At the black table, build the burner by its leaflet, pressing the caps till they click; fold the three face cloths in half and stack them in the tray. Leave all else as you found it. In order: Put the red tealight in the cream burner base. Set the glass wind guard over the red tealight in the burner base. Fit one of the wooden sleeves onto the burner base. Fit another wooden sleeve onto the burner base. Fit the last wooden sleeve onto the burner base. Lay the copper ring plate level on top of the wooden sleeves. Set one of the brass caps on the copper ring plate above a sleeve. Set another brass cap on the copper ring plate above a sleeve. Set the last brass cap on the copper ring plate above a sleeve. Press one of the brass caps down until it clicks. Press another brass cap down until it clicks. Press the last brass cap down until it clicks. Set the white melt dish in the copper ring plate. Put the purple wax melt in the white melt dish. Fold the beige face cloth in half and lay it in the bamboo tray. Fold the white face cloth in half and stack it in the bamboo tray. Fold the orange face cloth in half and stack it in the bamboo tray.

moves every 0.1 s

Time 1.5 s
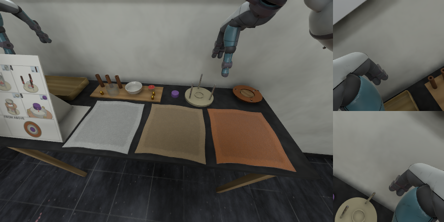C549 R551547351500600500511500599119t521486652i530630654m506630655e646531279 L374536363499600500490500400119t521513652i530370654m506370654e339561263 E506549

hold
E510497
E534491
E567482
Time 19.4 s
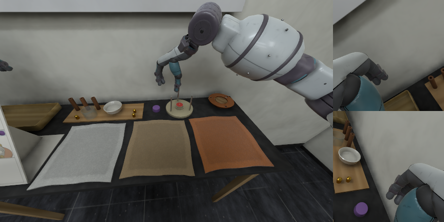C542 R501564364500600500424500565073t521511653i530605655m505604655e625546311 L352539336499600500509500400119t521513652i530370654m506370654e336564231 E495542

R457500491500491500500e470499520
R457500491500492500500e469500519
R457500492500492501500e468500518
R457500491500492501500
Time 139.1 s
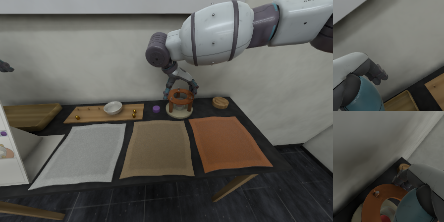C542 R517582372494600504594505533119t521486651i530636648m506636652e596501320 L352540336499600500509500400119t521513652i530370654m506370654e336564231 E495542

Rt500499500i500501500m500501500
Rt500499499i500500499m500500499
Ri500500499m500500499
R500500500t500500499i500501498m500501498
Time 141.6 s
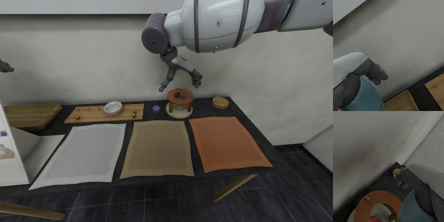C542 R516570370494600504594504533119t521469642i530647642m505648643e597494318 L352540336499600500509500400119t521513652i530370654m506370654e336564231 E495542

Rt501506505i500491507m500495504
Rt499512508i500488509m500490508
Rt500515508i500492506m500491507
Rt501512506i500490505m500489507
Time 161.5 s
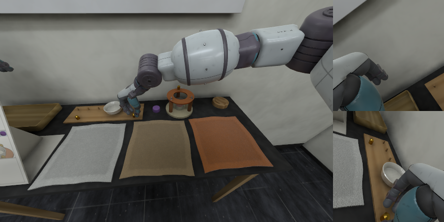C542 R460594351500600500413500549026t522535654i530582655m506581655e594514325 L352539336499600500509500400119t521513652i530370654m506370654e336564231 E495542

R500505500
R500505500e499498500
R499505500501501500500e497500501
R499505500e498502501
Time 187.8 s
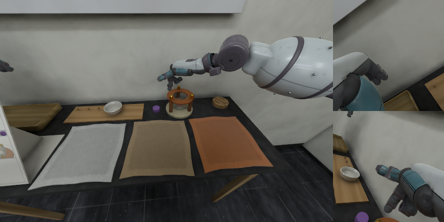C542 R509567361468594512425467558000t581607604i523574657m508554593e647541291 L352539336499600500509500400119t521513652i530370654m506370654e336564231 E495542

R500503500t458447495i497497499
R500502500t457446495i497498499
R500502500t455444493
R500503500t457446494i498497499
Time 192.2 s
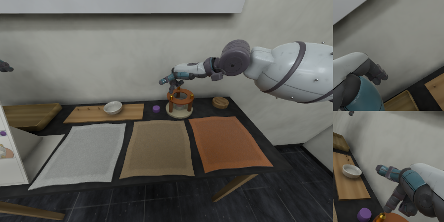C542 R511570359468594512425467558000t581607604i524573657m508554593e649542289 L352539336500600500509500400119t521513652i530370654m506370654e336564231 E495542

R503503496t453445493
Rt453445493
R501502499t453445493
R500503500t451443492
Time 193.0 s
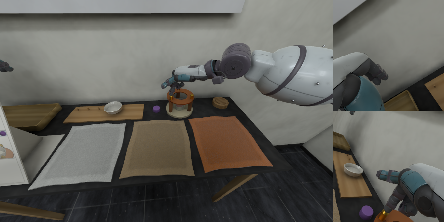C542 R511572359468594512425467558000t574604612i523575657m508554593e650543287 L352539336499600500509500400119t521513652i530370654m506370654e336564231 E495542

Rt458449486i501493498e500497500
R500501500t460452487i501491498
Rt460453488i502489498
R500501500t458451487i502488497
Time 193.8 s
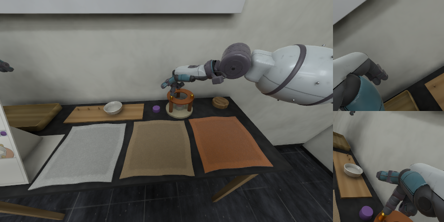C542 R511572359468594512425467558000t573604612i524568656m508554593e650542287 L352539336500600500509500400119t521513652i530370654m506370654e336564231 E495542

R501501500t460455490i503482494
R501500500t458453489i503481494
R500498500t459455490i504478492
R500497500t459455490i503484494
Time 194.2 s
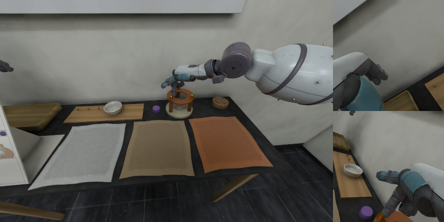C542 R511571359468594512425467558000t574603612i526562654m508554593e650542287 L352539336499600500509500400119t521513652i530370654m506370654e336564231 E495542

R500497500t460455490i501491497
Rt457453488i500495498
Rt459455489i501497499
Rt457453488
Rt458453488i501495499
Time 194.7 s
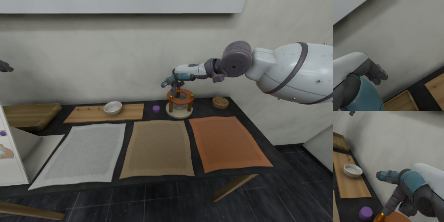C542 R511571359468594512425467558000t573603613i525567656m508554593e650541287 L352539336499600500509500400119t521513652i530370654m506370654e336564231 E495542

Rt459455489i501495499
Rt459453488i501492498
Rt461455490i500492498
Rt461454489
Rt460452488i499492498
Rt461452488i498492497
Rt463454489
Rt464454489i497494498
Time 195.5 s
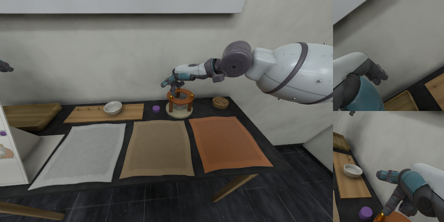C542 R511571359468594512425467558000t576605610i525566655m508554593e650541287 L352539336499600500509500400119t521513652i530370654m506370654e336564231 E495542

Rt461450490i496496498
Rt459450495i495496498
Rt458449496i496493498
Rt458448496i496497499
Rt458447495i496497499
Rt456446494
Rt456445494i497496499
Rt457446494
Rt457446495i498496499
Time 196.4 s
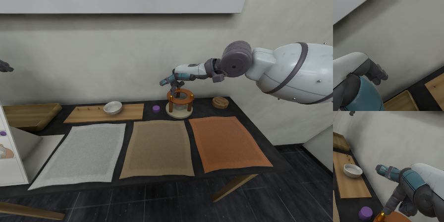C542 R511571359468594512425467558000t581607604i524568656m508554593e650541287 L352539336499600500509500400119t521513652i530370654m506370654e336564231 E495542

Rt457446494
Rt455444493i498497499
R499500501t456445493
R498500502t456445494
R497501502t456445493i499496499
R498501502t455445494
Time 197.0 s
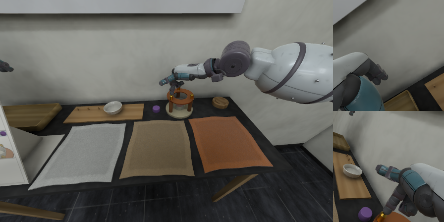C542 R511571359468594512425467558000t581607604i524569656m508554593e649542288 L352539336499600500509500400119t521513652i530370654m506370654e336564231 E495542

R499501501t453444492
R500501500t453443492
R500502500t454444493
R500502500t454445493i500496499
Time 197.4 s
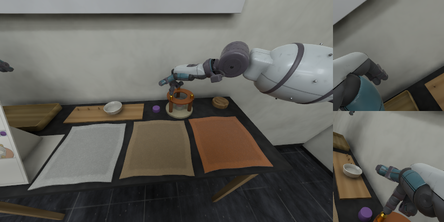C542 R510571359468594512425467558000t581607604i524570656m508554593e649542288 L352539336499600500509500400119t521513652i530370654m506370654e336564231 E495542

R500502500t454445493
R500502500t454446494i500495499
R500502500t451445494i500493498
R500502500t451446494i501491498
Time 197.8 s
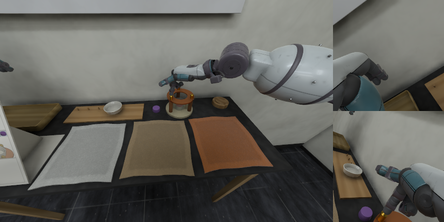C542 R510572360468594512425467558000t580606606i524569656m508554593e649542288 L352539336499600500509500400119t521513652i530370654m506370654e336564231 E495542

R500503500t454449494i501490497
Rt458452489i502488496
R500504500t458451488i502487496
R500505500t458451488i502485495
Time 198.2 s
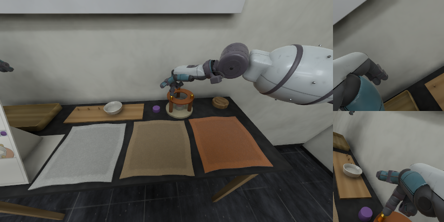C542 R510572360468594512425467558000t573603613i525566655m508554593e649542288 L352539336500600500509500400119t521513652i530370654m506370654e336564231 E495542

Rt460453488i502487496
R500506500t460454488i502486495
Rt459454489
R500507500t459454489i502487496
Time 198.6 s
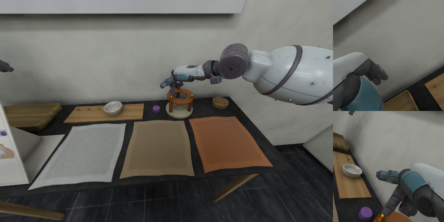C542 R510572360467594512425467558000t574604612i525565655m508554593e649543289 L352539336500600500509500400119t521513652i530370654m506370654e336564231 E495542

Rt457453489
Rt459455490
Rt459455490i503483494
Rt460456490i503482493
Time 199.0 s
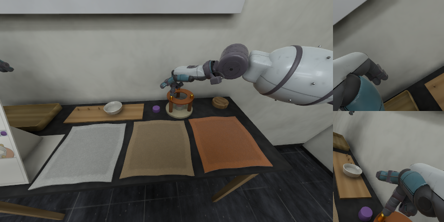C542 R510572360467594512425466558000t574603612i525565655m508554593e649543288 L352539336499600500509500400119t521513652i530370654m506370654e336564231 E495542

Rt457453488i503481493
Rt459455489
R499508500t457453488
Rt458453488i504480492
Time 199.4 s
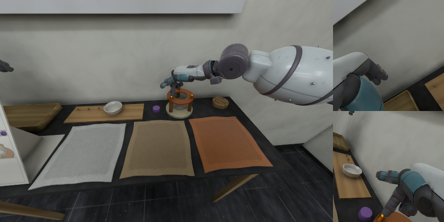C542 R510572360467594512425466558000t574603613i525563655m508554593e649543289 L352539336500600500509500400119t521513652i530370654m506370654e336564231 E495542

R499508500t459455490i504480492
R499509501t460455489i504479492
Rt457453488i504479491
R500510500t459455490
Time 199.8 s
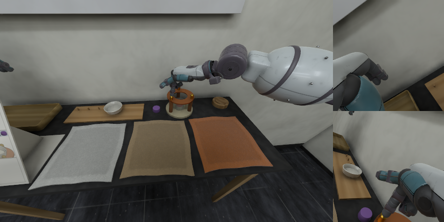C542 R510572360467594513425466557000t574603612i526561654m508554593e649543289 L352539336500600500509500400119t521513652i530370654m506370654e336564231 E495542

R500510500t457453488
R500511500t459455490i504480491
R500512500t459455489i504479491
Rt459455490i504479491
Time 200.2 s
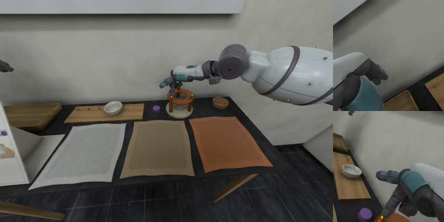C542 R509572361467593513426466557000t574603612i526561654m508554593e649543289 L352539336500600500509500400119t521513652i530370654m506370654e336564231 E495542

R501513500t459455490i504478491
Rt459455490
R500514500t457453489i504479491
Rt458455490
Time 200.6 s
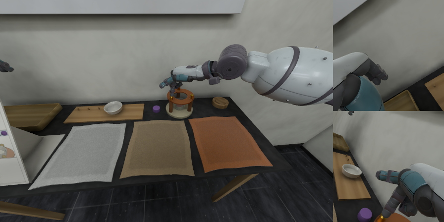C542 R509572361467593513426466557000t574603612i526560654m508554593e649543289 L352539336500600500509500400119t521513652i530370654m506370654e336564231 E495542

R501515500t458455490
R500516500t459456490
Rt457453488i504478490
R500501502500500500500t459455489
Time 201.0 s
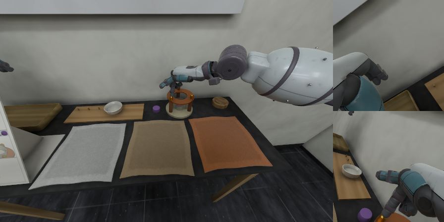C542 R509572361467593513426465557000t574603612i526561654m508554593e649543289 L352539336500600500509500400119t521513652i530370654m506370654e336564232 E495542

R501502501499500499500t457453488
Rt457453488
Rt458455489i504479490
R501504499t459455490
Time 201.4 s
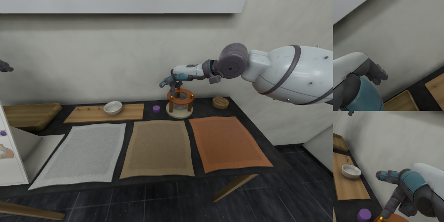C542 R509572361467593513426466557000t574603613i526558653m508554593e649543289 L352539336500600500509500400119t521513652i530370654m506370654e336564231 E495542

Rt459455490i504480490
R500500501500500500500t457453488i504480491
Rt458455490
Rt458454488i504480491
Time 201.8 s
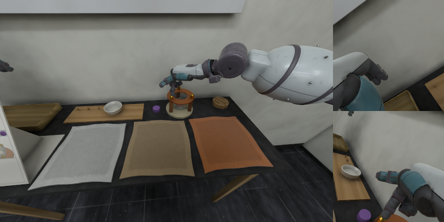C542 R509571361467593513426466557000t574603613i526557653m508554593e649543289 L352539336500600500509500400119t521513652i530370654m506370654e336564231 E495542

Rt459456490i503483492
R501501500t458455490
Rt459456490i503484493
R500500500t457453488i502484493
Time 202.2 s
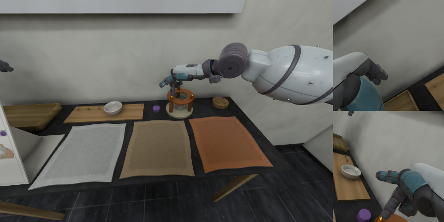C542 R509571361467593513426466557000t574603613i526557653m508554593e649543289 L352539336500600500509500400119t521513652i530370654m506370654e336564231 E495542

Rt460455490i501485493
Rt458453488
Rt459454488i495495498
Rt458454489i491502499
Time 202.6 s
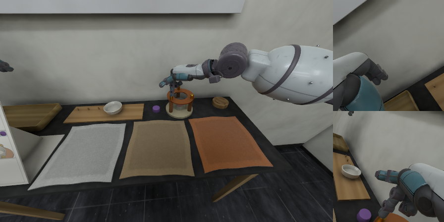C542 R509571360467593513426466557000t576603612i530557653m508554593e648543289 L352539336499600500509500400119t521513652i530370654m506370654e336564231 E495542

Rt461456490i492502500
Rt463454489i495502500
Rt462453488i494504501
Rt462453491
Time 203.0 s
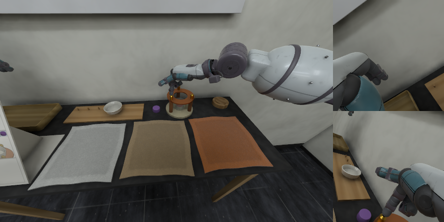C542 R509571361467593513426466557000t581607605i525565655m508554593e648543289 L352539336499600500509500400119t521513652i530370654m506370654e336564231 E495542

Rt456449495
Rt457449497i495499499
Rt456447495i496499499
Rt456446495
Rt457447495i496499499
Rt457447495i497499499
Rt457447495
Rt457447495
Rt455445493
Rt454444493i498499500
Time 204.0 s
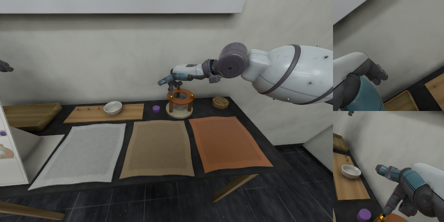C542 R509571361467593513426466557000t582607603i524568655m508554593e648543289 L352539336499600500509500400119t521513652i530370654m506370654e336564231 E495542

Rt456446494
Rt456445493i498499500
Rt455446494i498500500
Rt453444492
Rt453444492i499499500
Rt454445493
Rt454446494
Rt454444493i499499500
Rt452444492
Rt452443492
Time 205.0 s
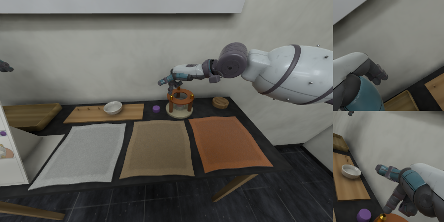C542 R509571361467593513426466557000t582607603i524571657m508554593e648543289 L352539336499600500509500400119t521513652i530370654m506370654e336564231 E495542

Rt453445493
Rt454445493i500498500
Rt453445493
Rt453445494i500499500
Rt451443492
Rt453445493
Rt453445493
Rt453444493
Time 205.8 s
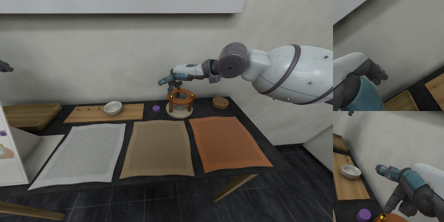C542 R509571361467593513426466557000t582607603i524572657m508554593e648543289 L352539336499600500509500400119t521513652i530370654m506370654e336564231 E495542

Rt452445493
Rt451443492
Rt451443492
Rt452445493
Rt452444493
Rt452445493i501498500
Rt450443492
Rt450443492
Rt454446491i500499500
Rt460448486i499498500
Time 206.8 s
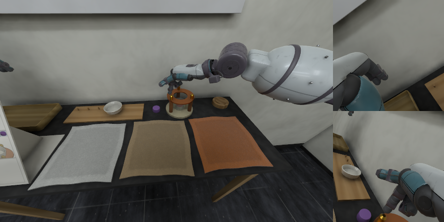C542 R509571361467593513426466557000t579606607i524573657m508554593e648543289 L352539336499600500509500400119t521513652i530370654m506370654e336564231 E495542

Rt458446486
Rt454444490
Rt454445493
Rt454445493
Rt454445493
Rt452443492
Rt454444492
Rt453445493
Rt454445492
Rt453445493
Rt453445493i500499500
Rt451443492
Rt453445493
Rt453445493
Rt453444492
Rt453445493
Rt451443492
R503502497t451443492
